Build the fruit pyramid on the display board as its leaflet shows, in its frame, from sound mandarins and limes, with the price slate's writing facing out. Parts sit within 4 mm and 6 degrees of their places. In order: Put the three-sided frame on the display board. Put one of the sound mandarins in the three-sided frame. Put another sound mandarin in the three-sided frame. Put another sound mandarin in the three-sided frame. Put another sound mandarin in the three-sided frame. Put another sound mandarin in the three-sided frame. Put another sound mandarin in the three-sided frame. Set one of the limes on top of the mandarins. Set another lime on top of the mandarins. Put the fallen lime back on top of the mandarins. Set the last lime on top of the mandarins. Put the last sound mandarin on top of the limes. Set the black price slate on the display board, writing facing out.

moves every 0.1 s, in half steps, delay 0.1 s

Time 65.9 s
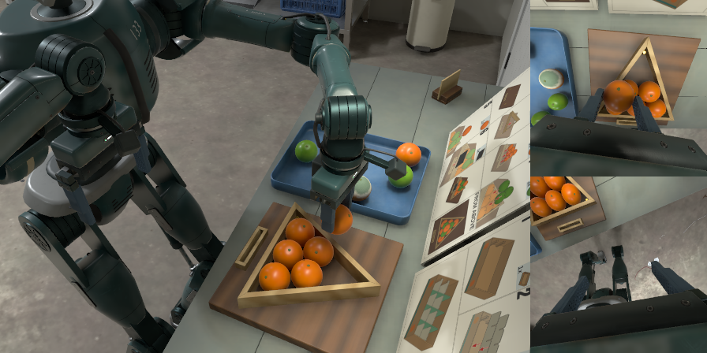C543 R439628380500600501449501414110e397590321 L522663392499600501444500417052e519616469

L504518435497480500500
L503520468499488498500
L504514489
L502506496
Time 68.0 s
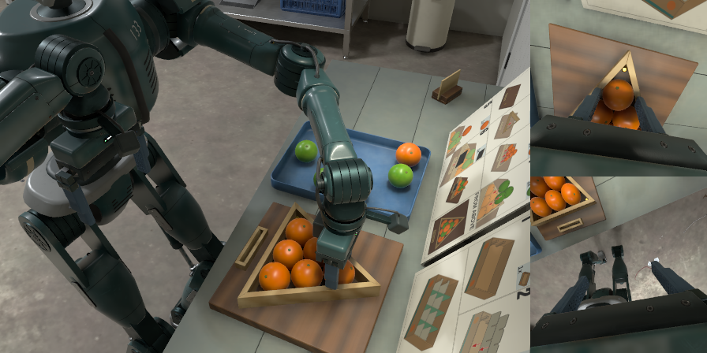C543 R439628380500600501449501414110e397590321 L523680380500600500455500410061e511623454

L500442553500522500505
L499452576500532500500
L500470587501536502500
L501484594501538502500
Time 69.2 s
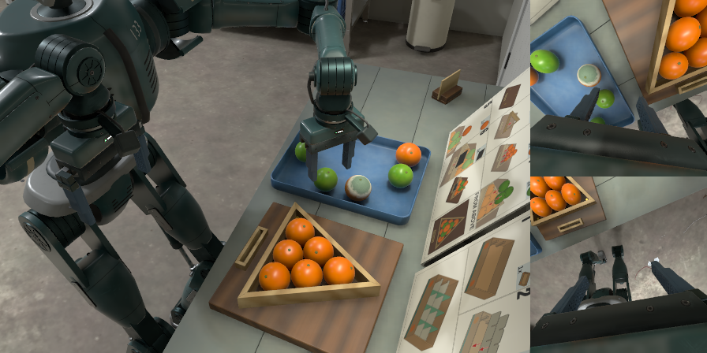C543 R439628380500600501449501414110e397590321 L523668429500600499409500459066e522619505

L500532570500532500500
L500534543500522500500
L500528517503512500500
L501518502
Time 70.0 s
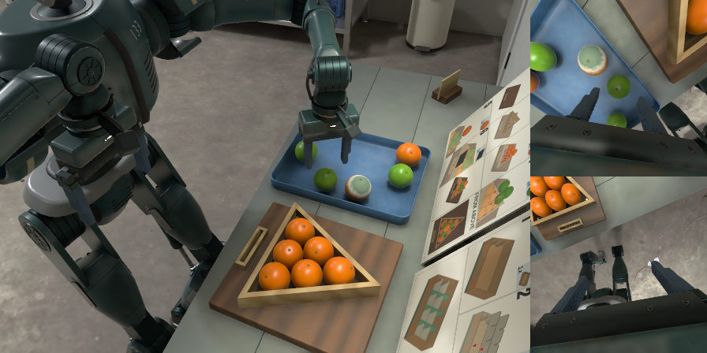C543 R439628380500600501449501414110e397590321 L523675444500600500401500483066e518621520

L500514500500500500494
L501532502
L500548503
L500554503502498499500
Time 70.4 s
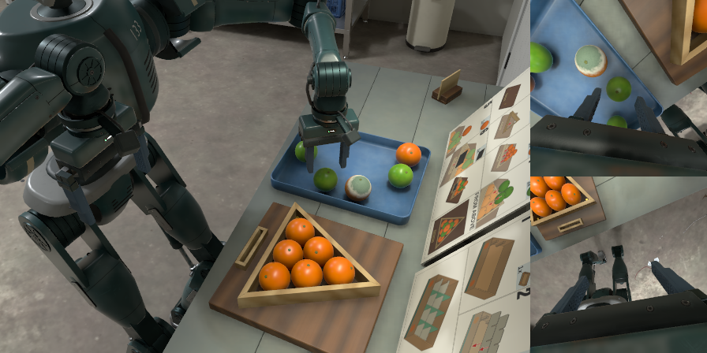C543 R439628380500600501449501414110e397590321 L523678444500600499401500483060e518622520

L500546500
L500530500500500500500
L500514500
hold
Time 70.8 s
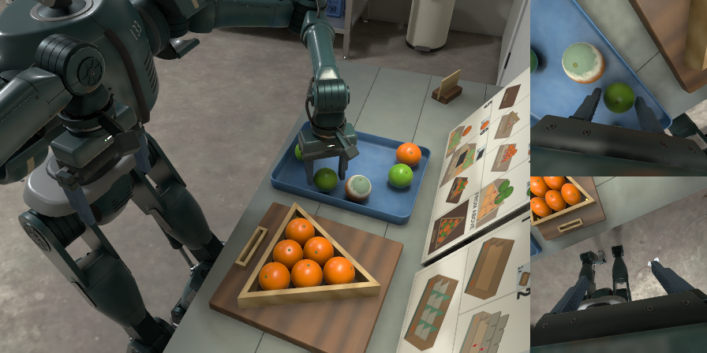C543 R439628380500600501449501414110e397590321 L523688444500600500401500483060e517626520

hold
L500500500500500500486
hold
hold
hold
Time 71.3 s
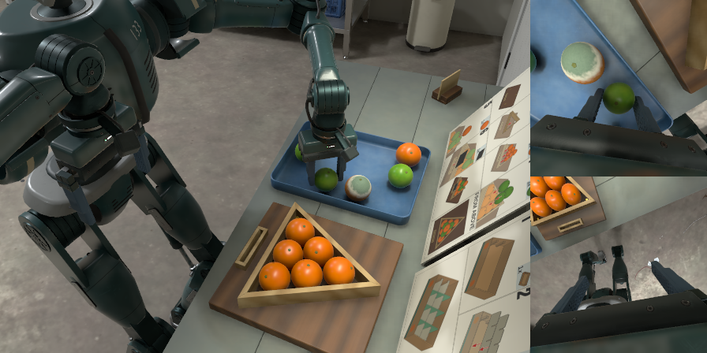C543 R439628380500600501449501414110e397590321 L523688444500600500401500483052e517626520

hold
hold
L500482500
L499460498500498500500
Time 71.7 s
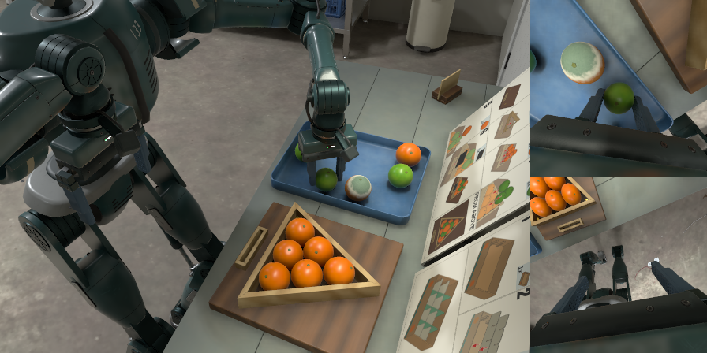C543 R439628380500600501449501414110e397590321 L523688444500600500401500483049e517626520

L500434493500492500500
L498416484500486500500
L494410465500476500500
L492416446501470502500
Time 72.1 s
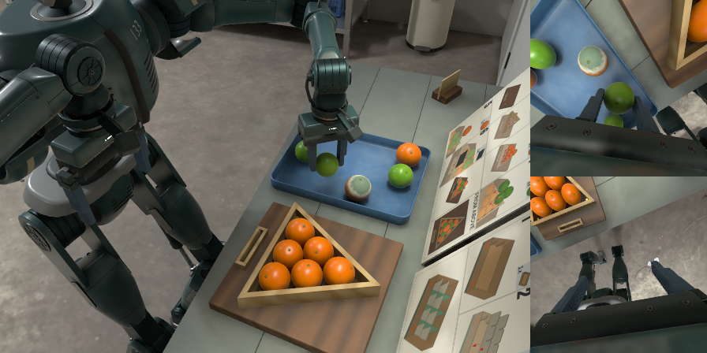C543 R439628380500600501449501414110e397590321 L523673442500600500403500475049e518622519

L491434424501468502500
L490452410500468500500e518480407
L487470402499466498500e512482399
L487480400499466498500
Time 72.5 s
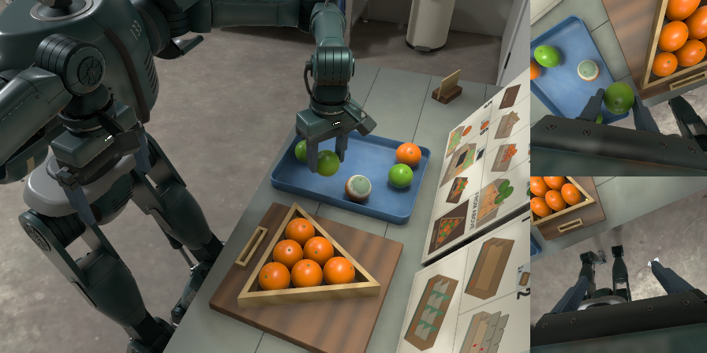C543 R439627380500600501449501414110e397589321 L521661426500600500412500453049e522617503

L487486397500468500500
R500500500 L487488397500468500500
L487490397499468498500
L489490398499468498500
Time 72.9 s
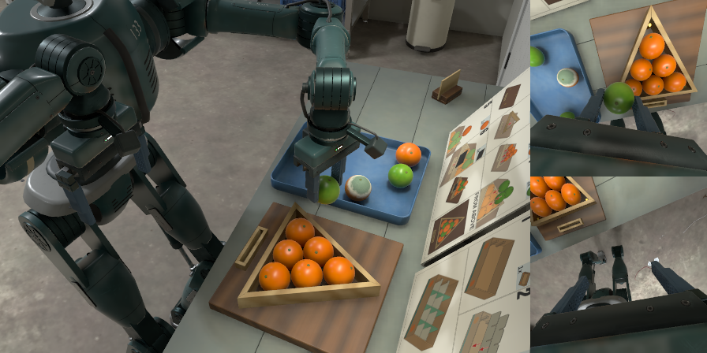C543 R439628380500600501449501414110e397589321 L518658404499600501426500433049e522615481

L489494406499470498500
L490500417499472498500
L494508442499480498500
L497512470499490498500
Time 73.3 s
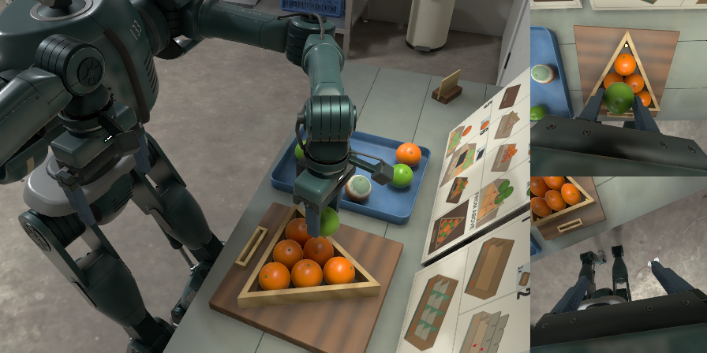C543 R439628380500600501449501414110e397590321 L515657385500600501441500419049e516612462

L500510490
L500506497
L502502499
hold
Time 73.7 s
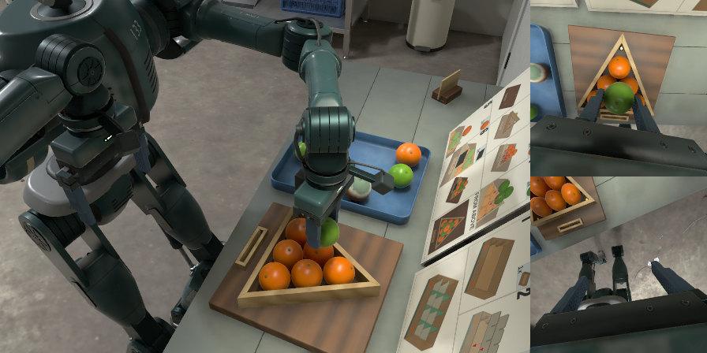C543 R439628380500600501449501414110e397590321 L515659383500600500443500418049e514613458

hold
hold
L500520500
L501542502498498501500
L501562502
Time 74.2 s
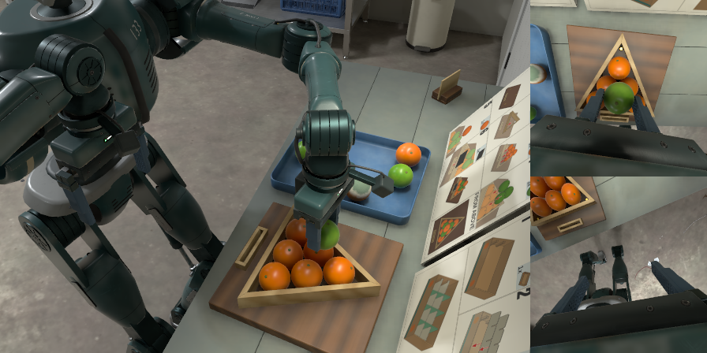C543 R439628380500600501449501414110e397590321 L515662383500600500443500418049e514613458

L501566502
L500556500
L500536500499500498510
L500516500499500498508
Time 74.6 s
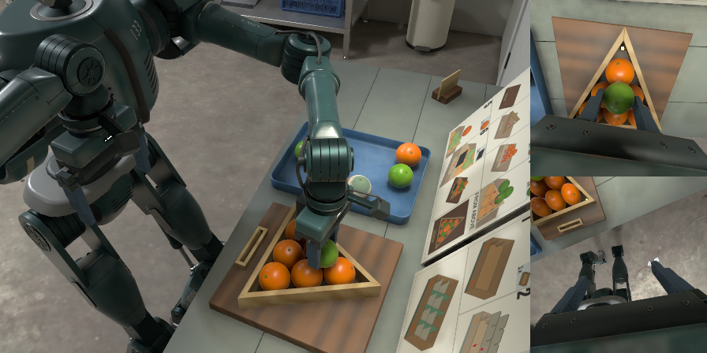C543 R439628380500600501449501414110e397590321 L515673383499600500444499417049e514620459

hold
hold
hold
hold
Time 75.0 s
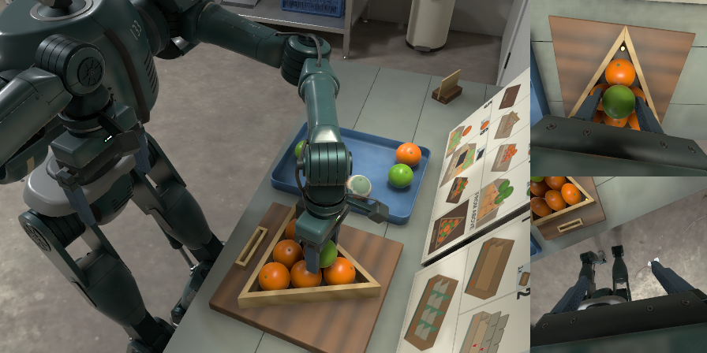C543 R439628380500600501449501414110e397590321 L515675383500600499444499417057e514621459

hold
L501480502
L506462508500502500500
L523450530500506500500
L542454556501510502508
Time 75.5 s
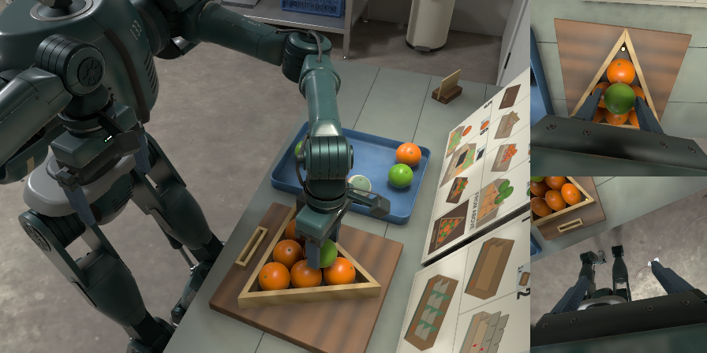C543 R439628380500600501449501414110e397590321 L516671384500600499444500417057e515619460

L560466577500514500500
L565484586500518500500
L566496588500518500500
L566500588501518502500
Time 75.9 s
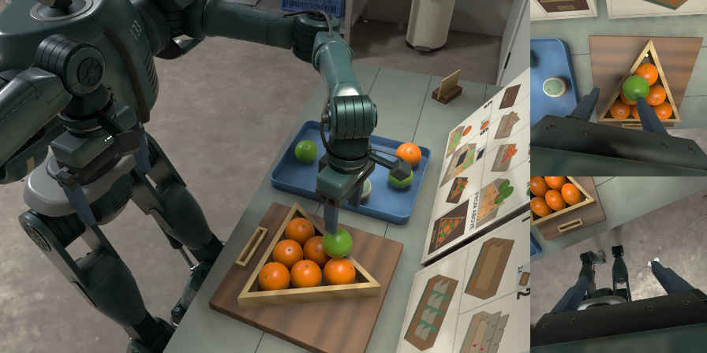C543 R439628380500600501449501414110e397590321 L527664398500600499436500423065e520616474

L568504587501518502500
L569504588500518500500
L566506588500518500500
L566506588500516500500
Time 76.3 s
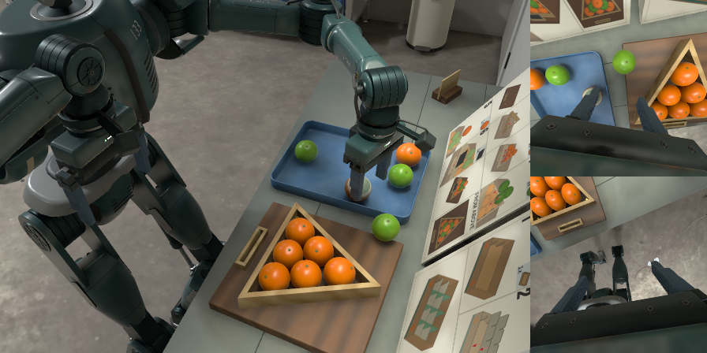C543 R439628380500600501449501414110e397590321 L542665417500600499426499433065e523616490

L568508587500516500500
L566512585500518500500
L563524580500518500500
L553534568500516500500
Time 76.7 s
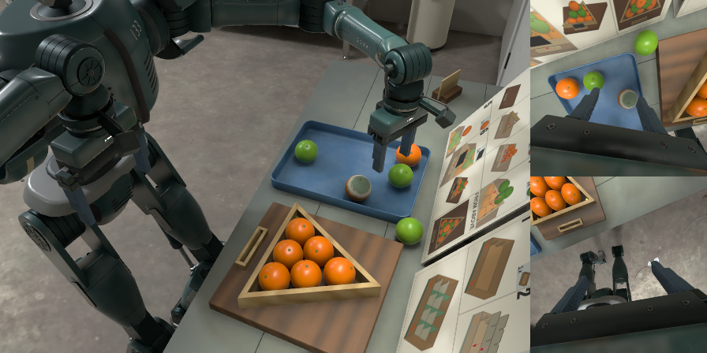C543 R439628380500600501449501414110e397590321 L556666435499600499418499443065e523616503

L532538543502510499500
L513534518502506499500
L504520505
L503508500
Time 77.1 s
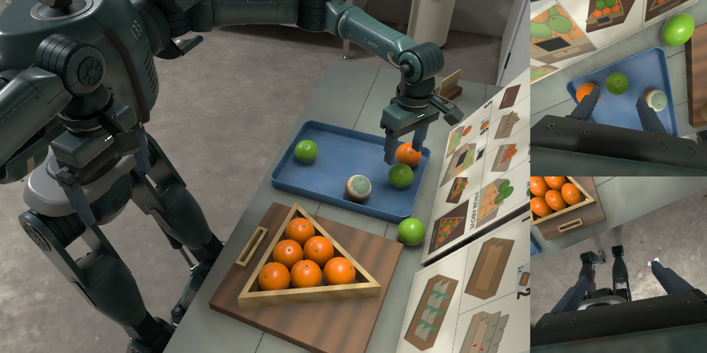C543 R439628380500600501449501414110e397590321 L563674445499600500414499450065e522618508

L500502500
hold
hold
hold
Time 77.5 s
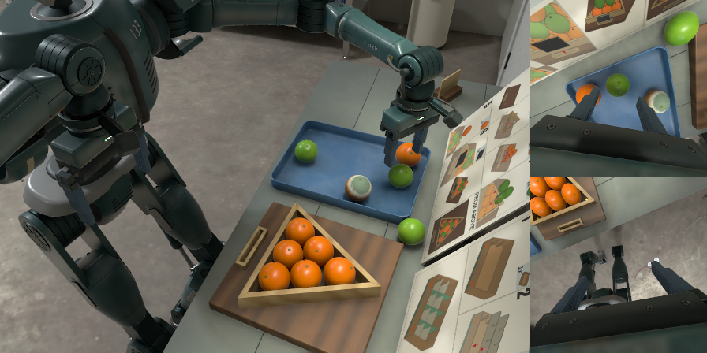C543 R439628380500600501449501414110e397590321 L563675445500600500413500450065e522619508

L502516499500500500494
L502532499
L502550499
L503556498499500498500
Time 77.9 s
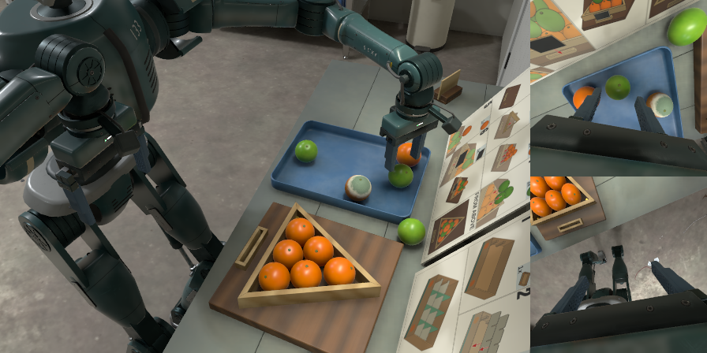C543 R439628380500600501449501414110e397590321 L564679445500600500413500450059e522620508

L502550499
L503532500
L501516502
hold
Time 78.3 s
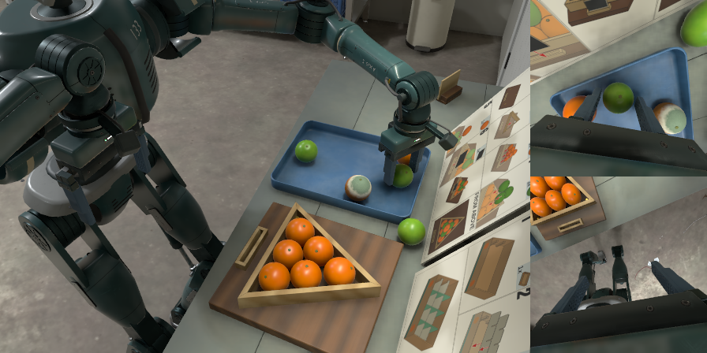C543 R439628380500600501449501414110e397590321 L564688444500600499413500450059e521624506

hold
L500500500500500500487
hold
hold
